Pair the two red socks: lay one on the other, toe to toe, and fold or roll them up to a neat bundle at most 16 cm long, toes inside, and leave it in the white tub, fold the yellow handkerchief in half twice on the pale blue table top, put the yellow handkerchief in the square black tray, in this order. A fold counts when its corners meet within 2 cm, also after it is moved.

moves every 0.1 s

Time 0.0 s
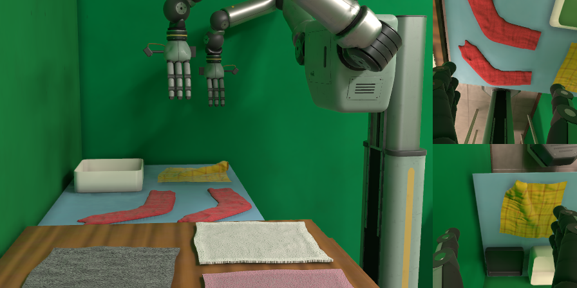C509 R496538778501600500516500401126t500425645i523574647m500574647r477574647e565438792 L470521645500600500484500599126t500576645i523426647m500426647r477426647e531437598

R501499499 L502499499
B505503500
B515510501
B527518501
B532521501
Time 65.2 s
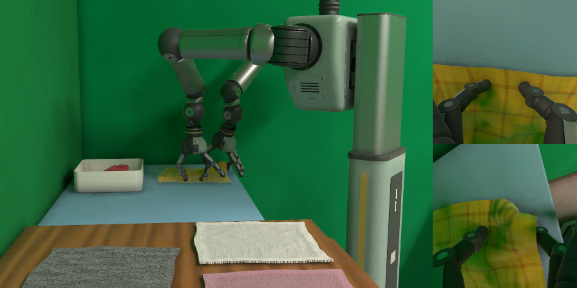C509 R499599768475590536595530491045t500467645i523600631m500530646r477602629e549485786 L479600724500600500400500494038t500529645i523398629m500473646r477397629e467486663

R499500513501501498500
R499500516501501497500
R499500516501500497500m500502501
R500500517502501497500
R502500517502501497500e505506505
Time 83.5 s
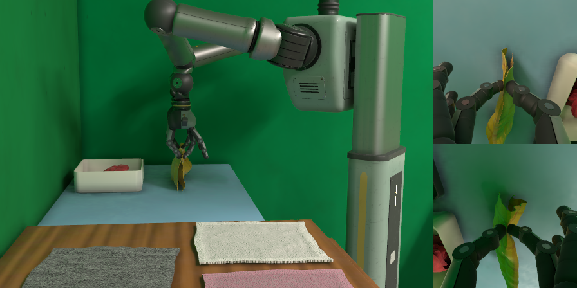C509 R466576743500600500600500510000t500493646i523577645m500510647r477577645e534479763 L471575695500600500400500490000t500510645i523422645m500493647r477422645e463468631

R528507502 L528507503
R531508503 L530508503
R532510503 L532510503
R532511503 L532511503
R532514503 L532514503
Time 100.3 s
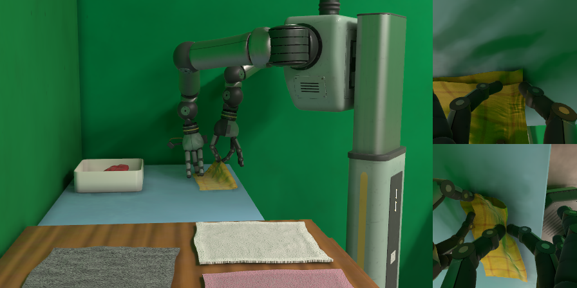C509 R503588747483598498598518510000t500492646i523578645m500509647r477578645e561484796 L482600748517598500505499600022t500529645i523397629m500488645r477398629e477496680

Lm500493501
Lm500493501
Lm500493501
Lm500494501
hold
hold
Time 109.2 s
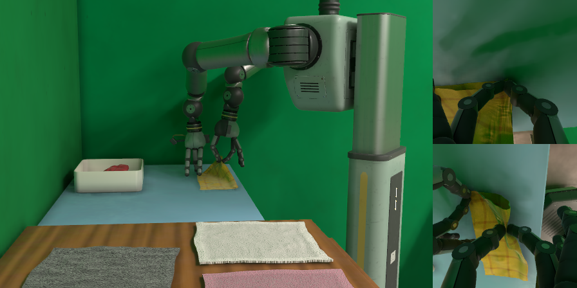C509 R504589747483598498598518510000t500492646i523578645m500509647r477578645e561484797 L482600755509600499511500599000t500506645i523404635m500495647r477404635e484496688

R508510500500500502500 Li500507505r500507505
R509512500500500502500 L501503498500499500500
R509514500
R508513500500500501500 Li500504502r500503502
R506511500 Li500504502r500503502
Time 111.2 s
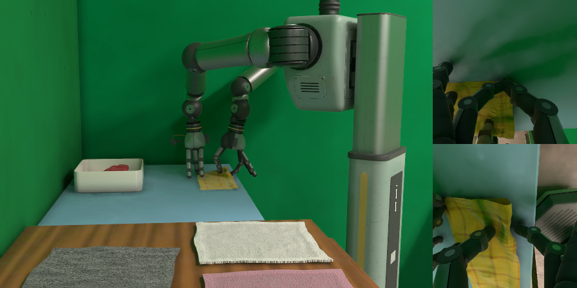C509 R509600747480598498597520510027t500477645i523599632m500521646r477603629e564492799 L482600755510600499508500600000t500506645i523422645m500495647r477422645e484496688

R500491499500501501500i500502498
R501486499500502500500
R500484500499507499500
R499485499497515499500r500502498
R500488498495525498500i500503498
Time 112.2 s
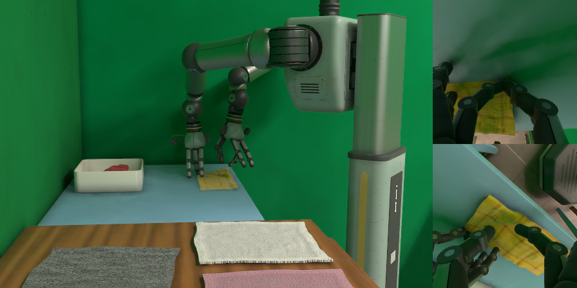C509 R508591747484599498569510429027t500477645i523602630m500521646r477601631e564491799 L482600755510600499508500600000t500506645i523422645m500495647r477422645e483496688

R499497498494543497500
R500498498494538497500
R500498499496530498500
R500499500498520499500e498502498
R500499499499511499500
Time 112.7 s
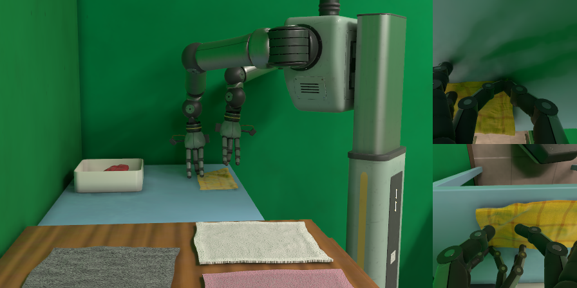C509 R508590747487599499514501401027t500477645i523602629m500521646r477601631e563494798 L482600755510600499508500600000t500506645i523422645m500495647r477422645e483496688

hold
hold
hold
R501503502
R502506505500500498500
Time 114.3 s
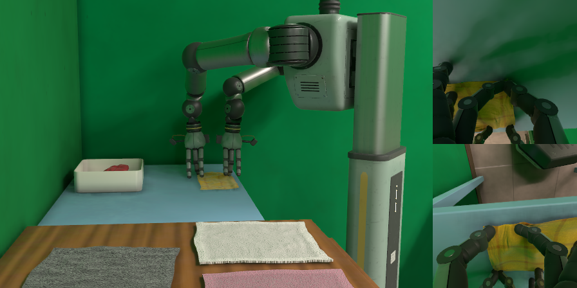C509 R511601751493600499510500401026t500477645i523602629m500521646r477601631e564500798 L482600755510600499508500600000t500506645i523422645m500495647r477422645e484496688

R503504500m500500501
Rt500500501
hold
R502501499t500499501
R502498499
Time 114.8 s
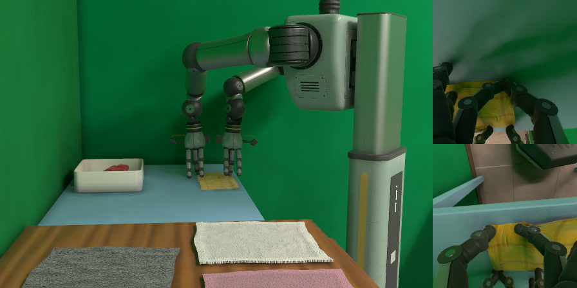C509 R511601751493600499510500401026t500478645i523602629m500521647r477601631e565500798 L482600755510600499508500600000t500506645i523422645m500495647r477422645e484496688

R501491499500500500500 L501502498
R500482498e500489502 L501499497
R500476496500500502500e500485502 L501495497
R499474494500500503500 L501490498
R499479495500500503500 L501485499
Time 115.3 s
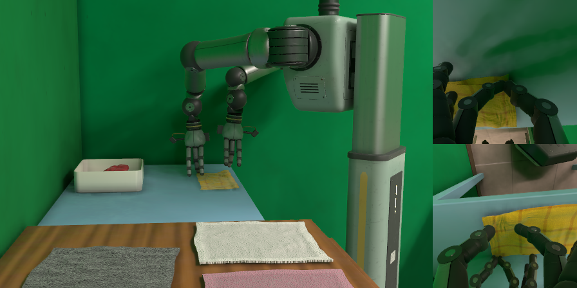C509 R511591750490599499510500401027t500477645i523602629m500521647r477601631e566494800 L482598754510600499508500600000t500506645i523422645m500495647r477422645e483495687

R499485496500500503500 L501482499
R500492497 L501482499
L500484499
L500490498t500491496i500498499m500515493r500498499
R500500499 Li500495497r500495498
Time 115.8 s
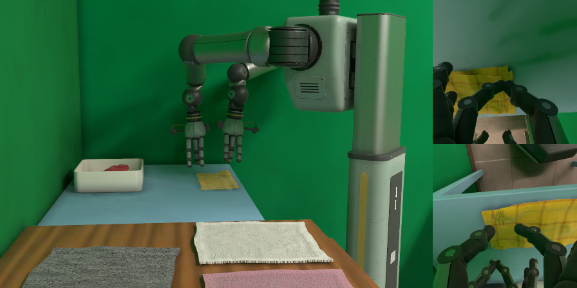C509 R510588749488599499510500401027t500477645i523602629m500521647r477601631e566492800 L482590754510599499508500600000t500506645i523422645m500495648r477422644e481490686

Lt500493497i500498499m500512494r500498499
Lt500497498m500505497
Lt500499499i500493497m500502498r500493497
Li500488494m500504498r500488494
Lt500497498i500490494m500506497
R500499497t500498500m500502500 L501499496t500499499i500494496m500503498r500494496
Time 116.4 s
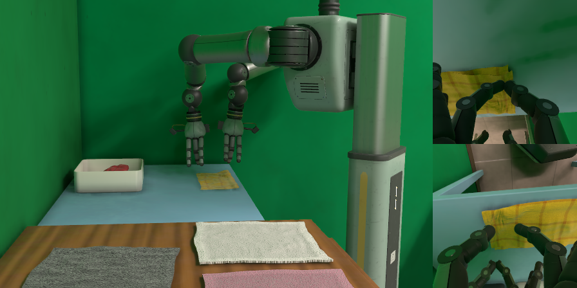C509 R510588749488599499510500401027t500477645i523602629m500521647r477601631e566493800 L482590754510599499508500600000t500507645i523409639m500493647r477410639e481490686

R500499493t500494500m500506500 L502498491500499500500t500510500i500493495m500492500r500493495
R500498486t500492500m500508500 L503495483500497500500t500521500i500490492m500480500r500490492
R500496478e486496491 L504493472500495499500t500523500i500491493m500477500r500491492
R499495470e478487485 L505491462501494499500i500496496m500483500
R499495464e474488481 L506490454501493499500i500496496
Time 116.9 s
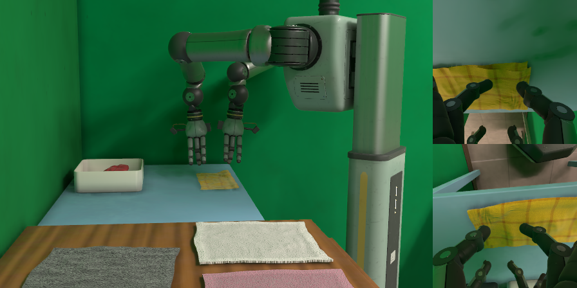C509 R510587741488599499510500401042t500470645i523602629m500529647r477601631e560490796 L484588743510599500501500600037t500528645i523401632m500473647r477399630e473488673

R499495465 L506490454500493499500t500504500i500496496m500497500r500498499
R499495469 L506490459500493499500t500501500i500498498
R500496477 L505493470499495499500
R500497485 L504495480499497499500m500501500
R500498492 L503497490
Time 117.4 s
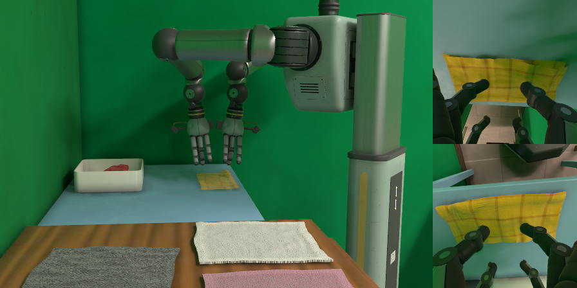C509 R509585726488599499510501400043t500469645i523602629m500529647r477601631e550489787 L486584724512599501491500600043t500531645i523403634m500470647r477397629e464487655

R501499497 L501498496500499500500i500498498
L501499499
hold
hold
hold
R502506502 L502506502
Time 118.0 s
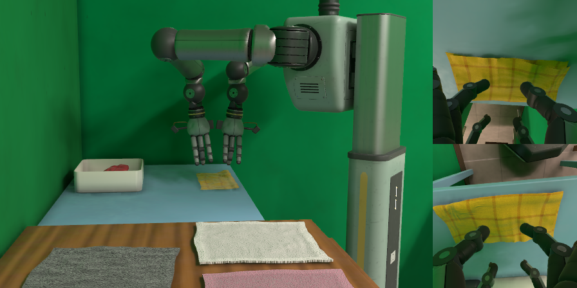C509 R509585725488599499510500401043t500469645i523602629m500529647r477601631e550489787 L486583723512599502490500599043t500531645i523405635m500471647r477397629e464487653

R503514505 L504514505
R504524508 L506524507
R505530510 L507530508
R504529508 L505529507500500500500
R502523504 L503523504
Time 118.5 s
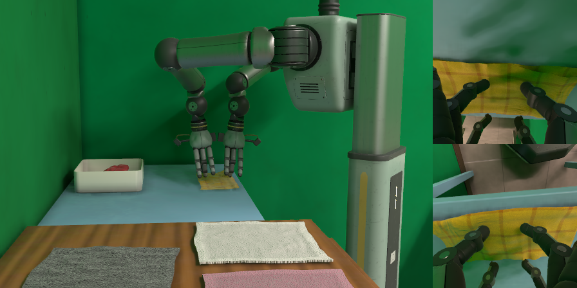C509 R511598729488599499510500401043t500469645i523602629m500529647r477601631e552497789 L489596726512599501490500599043t500531645i523405635m500471647r477397629e466495659

R502514501 L502514501
R501507500e500502500 L501507499e502502504
hold
R501504500
Rt500501500 L500502500
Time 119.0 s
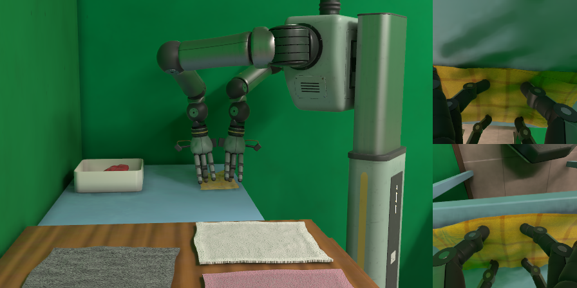C509 R511601730487599499510501401043t500469645i523602629m500529647r477601631e552499789 L489600727512599501490500599042t500531645i523405635m500471646r477397629e467496661

hold
Rt500502500m500498500r500502498 Lt500498500i500493494m500502500
Rt500505500m500495500 Lt500495500m500505500
R501503499
Lt500495500
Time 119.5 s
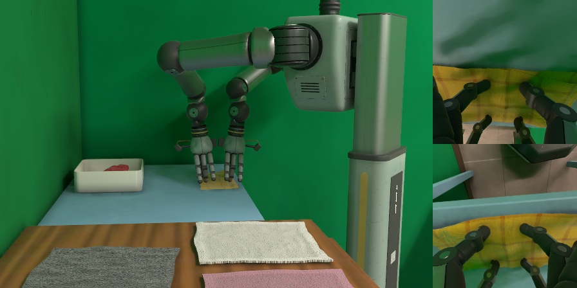C509 R511601730487599499510501401040t500470645i523602629m500528647r477601631e552499789 L489600727512599501490500599038t500529645i523400632m500473646r477397629e467496661

Rt500505500m500495500 Lt500495500m500504500
Rt500505500m500495500 Lt500495500m500504500
Rt500505500m500495500 Lt500495500m500504500
R502503499t500505500m500495500 L501502498t500495500m500504500
Rt500505500m500495500 Lt500495500m500504501
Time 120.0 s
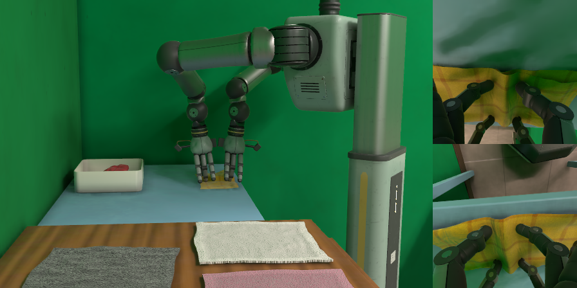C509 R511601730487599500510501401032t500473645i523602629m500522646r477601631e552499788 L489600727512599502490500599029t500524645i523400631m500477646r477397629e467496661

Rt500505500m500495500 Lt500495500m500504501
Rt500505500m500495500 Lt500495500m500504501
Rt500506500m500495500 Lt500495500m500505500
Rm500495500 Lt500495500m500505500
Rt500506500m500495500 Lt500494500m500505500
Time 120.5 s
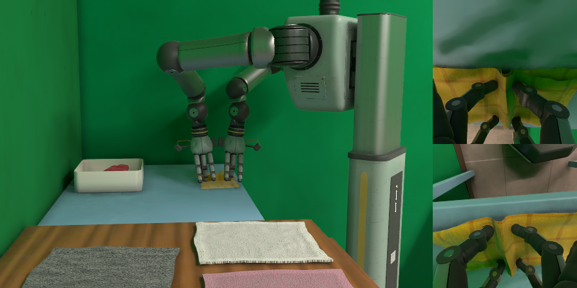C509 R511601730487599500510502401023t500476645i523602629m500516647r477601631e552499788 L489600727512599502490499599018t500519645i523400631m500483646r477397629e467496661

Rt500506499m500495500 Lm500504500
Rt500506499m500495500 Lt500494499m500504500
R502503497498500499500t500506500m500495500 Lt500494499m500504500
Rm500495500 Lm500505500
Rt500505500m500495500 Lt500494500
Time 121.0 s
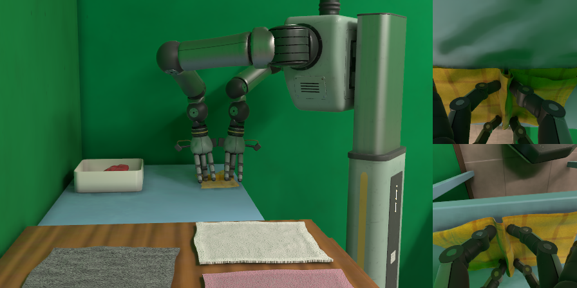C509 R511601730487599500510501401013t500479645i523602629m500510647r477601631e552499788 L489600727512599502490499599010t500515645i523400631m500487647r477397629e467496660

Rt500506500m500494500 Lt500497500m500501500
Rt500507499m500494499 Lt500493497i500499499m500510496r500501501
Rt500502499m500493499 Lt500486494i500502501m500519491r500504504
Rt500505498m500493497r500502498 Lt500482491i500505504m500526487r500507506
Rt500511496i500497503m500486493r500499500 Li500506505r500507506
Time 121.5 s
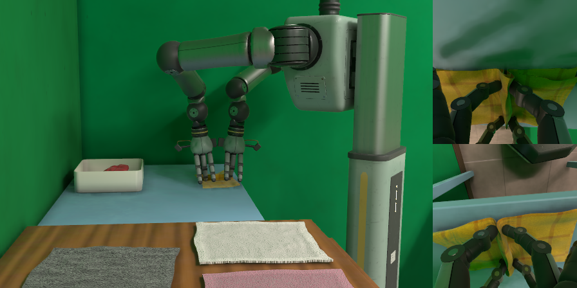C509 R511601730487599500510501400003t500482645i523602629m500502646r477600631e552499789 L489600727512599502490499599006t500513645i523405636m500489646r477402633e467496660

Rt500517494i500494505m500480489r500496503 Li500505504r500507505
Rt500517494i500494505m500480488r500494505 Lt500487494i500503502m500520490r500507505
Ri500494505r500495504 Li500503502r500506504
R502503498i500494505r500497502 Lr500507504
Ri500493505r500497502 Li500503502r500506504
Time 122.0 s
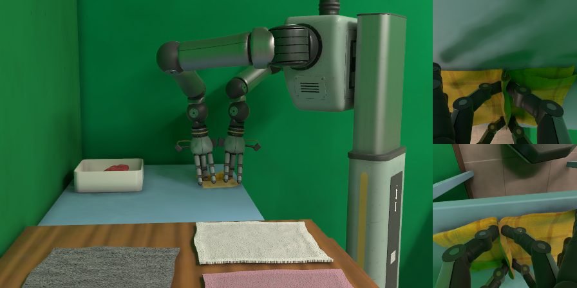C509 R511601730487599499510501400000t500484644i523594636m500502645r477591639e552499789 L489601727512599502490500599000t500510643i523410639m500493645r477412640e467496661

Ri500493504 Lr500506503
Ri500493504r500497502 Lr500505503
Ri500493504r500497502
Ri500493504 Lr500503501
Ri500493504r500498501
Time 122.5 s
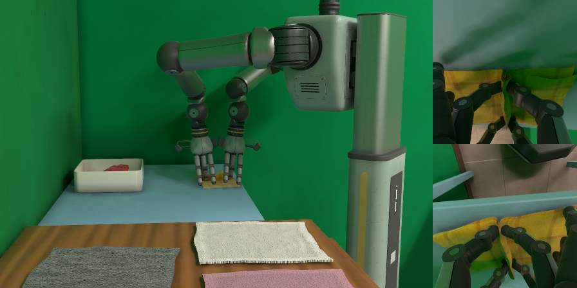C509 R511601730487599499510501400000t500484644i523583643m500502645r477588641e552499789 L489601727512599502490500599000t500510643i523413641m500493645r477419644e467496661

hold
Rr500499501 Lr500503501
Rr500498501
R502501498r500498501 L500499498
R502498498r500500499 L500496498
R502492499r500499500 L500490499
R501484499t500514494m500481489r500497501 L500483500t500490496m500515493
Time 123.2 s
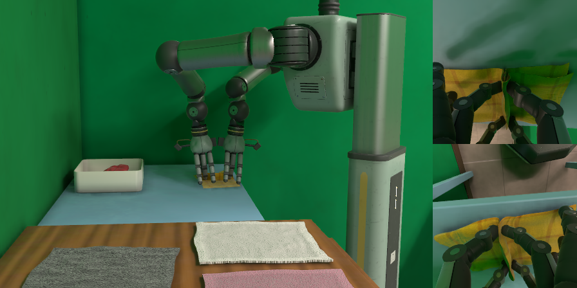C509 R511599730488599499510500401000t500484645i523580645m500502645r477585642e552498789 L489599727512599501490500599000t500510643i523413641m500493645r477422645e466495660

R500475500t500510497i500499500m500488494r500494503 L500475501t500495498m500508497r500501501
R500468501t500507498m500491496 L500467502m500507497
R499465503i500499500r500495502 L499464504
R496464505i500499500e503469504 L497463507e502469504
R493466509e503462501 L494465511e505468509
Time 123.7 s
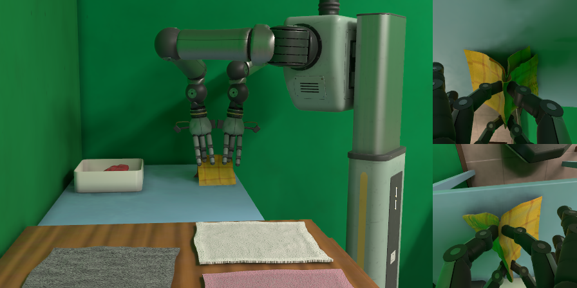C509 R510583731488599499510500400000t500484645i523578645m500502646r477577645e554486791 L488582729512599502490500599000t500511644i523413641m500493645r477423646e466484660

R492469513e506469502 L492469514r500500499e507477512
R490475515 L491475515
R490481515 L491481514e508486513
R492486512 L492487511r500499500e508486512
R495491508 L495491507e506488508
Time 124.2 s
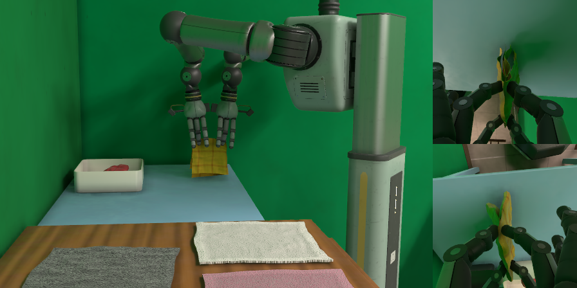C509 R504570739488599498510500400000t500484645i523577645m500502646r477577645e557475793 L482569737512599501490500599000t500511644i523413641m500493645r477423645e470473665

L499496503
hold
R501500499 L501500499
hold
hold
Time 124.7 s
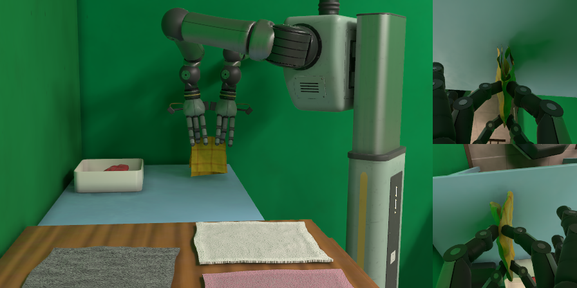C509 R504570740488599499510500400000t500484645i523577645m500502646r477577645e558475793 L482568738512599501490500599000t500511644i523413641m500493645r477422645e470472666

hold
hold
hold
hold
hold
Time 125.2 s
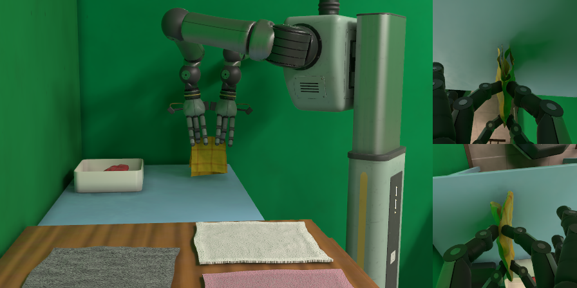C509 R504570740488599499510500400000t500484645i523577645m500502646r477577645e558475793 L482568738512599501490500599000t500511644i523413641m500493645r477423645e470472666

hold
hold
R501502499 L501502499
R501504499 L500504499t500497499i500498498m500505498r500496498
R500504500 L500504499t500503500i500493495m500497500r500486492
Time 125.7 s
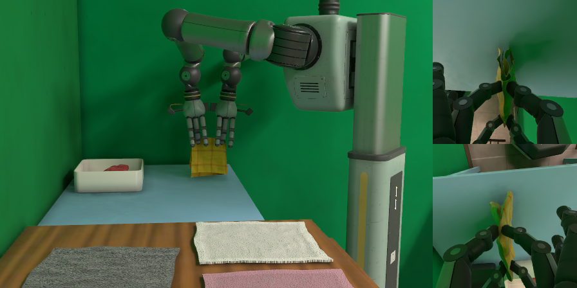C509 R504571740488599499510500400000t500484645i523577645m500502646r477577645e558475793 L482570738512599501490500599000t500511644i523413641m500493645r477422645e470472666

R500503500 L501503499t500509501i500488491m500490501r500482490
Lt500510501i500487489m500489501r500485491
Lr500487490
Lr500494495
R501499499 Li500498499
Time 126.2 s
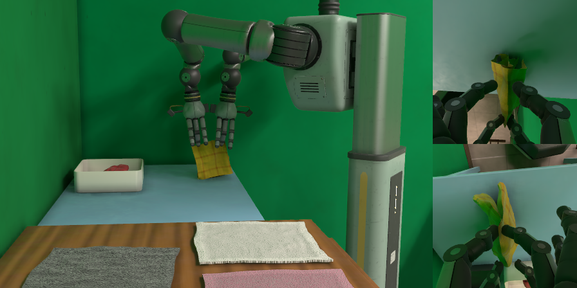C509 R504572740488599499510500400000t500484645i523577645m500502646r477577645e557476793 L482571738512599501490500599020t500520645i523399630m500482646r477402633e470473666

Li500499499r500496496
hold
Lr500497497
Li500499500r500498498
Li500500501
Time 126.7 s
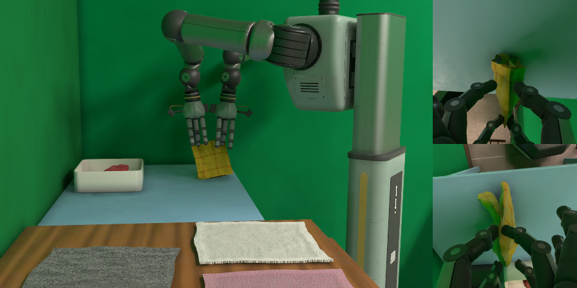C509 R504572740488599499510500400000t500484645i523577645m500502646r477577645e557476793 L482570738512599501490500599022t500521645i523397629m500481646r477401633e470473666

Li500500501
Lr500498498
Lr500495496
Li500499499
Lr500494494
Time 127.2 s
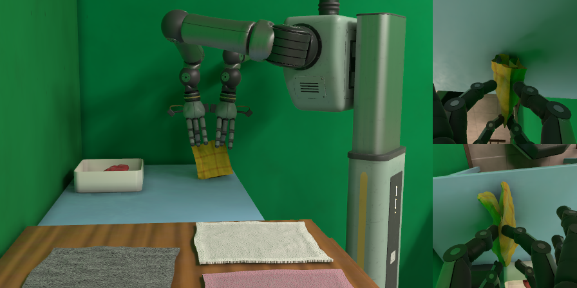C509 R504572740488599499510500400000t500484645i523577645m500502646r477577645e557476793 L482570738512599501490500599022t500521645i523399630m500481646r477400632e470473666

Lr500497497
L501499499501500500500t500502500m500497500r500497497
L501500499505500501500t500506500m500494500
L501500499509500501500t500509500m500491500
L501500498511499501500t500510500m500490500
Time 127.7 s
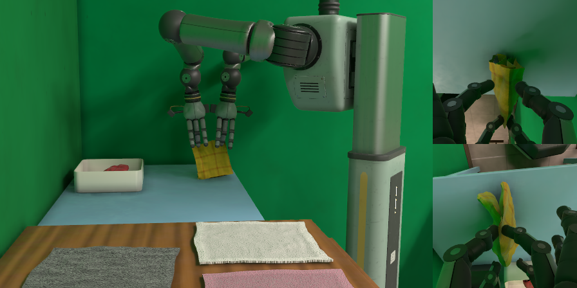C509 R504572740488599499510500400000t500484645i523577645m500502646r477577645e557476793 L482571738511599508490493599031t500525645i523399630m500476646r477400631e468474661

L500499498511499501500
L501500498510499501500
L502501498510499501500
L501503499506500500500
L500505500
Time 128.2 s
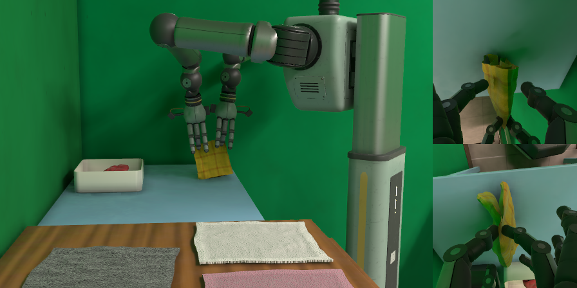C509 R504572740488599499510500400000t500484645i523577645m500502646r477577645e557476793 L482571737509596525489476596045t500532645i523399630m500469646r477399631e464477649

L501507500
L502507500
L501507499
L501506499
hold
